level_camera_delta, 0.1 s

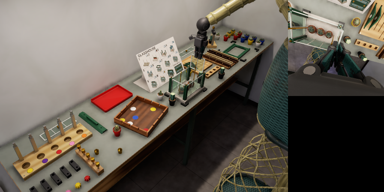R 382 868 1554, 0 100 0, 70 0 72, 2. Base. Camera 1134, 0 62 79, 100 0 0

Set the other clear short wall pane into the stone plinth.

R500516501500500500498 B500500500
